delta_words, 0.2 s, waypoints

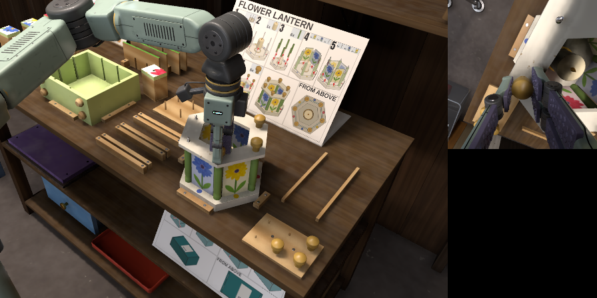R 14 537 638, -1 100 -1, 18 1 98, 23. Camera 701, 3 64 77, 100 -4 0

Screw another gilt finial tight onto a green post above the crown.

R right 0 cw 4 open 15
